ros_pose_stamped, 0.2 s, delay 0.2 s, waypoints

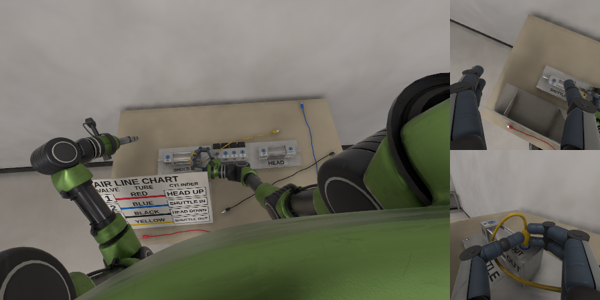R 482 -5 934, 86 51 3, 51 -85 13, 3, tips 0 -9 127, 12 11 131, -12 12 131. L 490 248 1174, 47 13 -87, 9 -99 -10, 126, tips 0 75 145, 12 -74 147, -12 -74 147. Base. Head -19 67. Camera 87 -18 1822, 38 -13 -92, -32 -95 0
right_pose: {position: {x: 0.4817, y: -0.0050, z: 0.9339}, orientation: {x: -0.658, y: -0.230, z: -0.702, w: 0.145}}
right_gripper: {position: 0.0034}
right_thumb: {thumb_x: 0.0000, thumb_y: -0.0092, thumb_z: 0.1267}
right_index: {index_x: 0.0115, index_y: 0.0110, index_z: 0.1312}
right_middle: {middle_x: -0.0115, middle_y: 0.0116, middle_z: 0.1308}
left_pose: {position: {x: 0.4897, y: 0.2477, z: 1.1741}, orientation: {x: -0.967, y: -0.034, z: -0.245, w: 0.058}}
left_gripper: {position: 0.1261}
left_thumb: {thumb_x: 0.0000, thumb_y: 0.0752, thumb_z: 0.1454}
left_index: {index_x: 0.0115, index_y: -0.0741, index_z: 0.1465}
left_middle: {middle_x: -0.0115, middle_y: -0.0741, middle_z: 0.1465}
base: {forward: 0.0000, left: 0.0000, turn_left: 0.000}
head: {pan: -0.329, tilt: 1.162}

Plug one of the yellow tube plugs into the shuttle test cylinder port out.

right_pose: {position: {x: 0.4791, y: -0.0063, z: 0.9345}, orientation: {x: -0.660, y: -0.229, z: -0.701, w: 0.145}}
right_gripper: {position: 0.0000}
right_thumb: {thumb_x: 0.0000, thumb_y: 0.0022, thumb_z: 0.1193}
right_index: {index_x: 0.0115, index_y: -0.0007, index_z: 0.1239}
right_middle: {middle_x: -0.0115, middle_y: -0.0005, middle_z: 0.1237}
left_pose: {position: {x: 0.4900, y: 0.2472, z: 1.1741}, orientation: {x: -0.967, y: -0.034, z: -0.245, w: 0.058}}
base: {forward: 0.0000, left: -0.0003, turn_left: -0.001}
head: {pan: -0.327, tilt: 1.147}
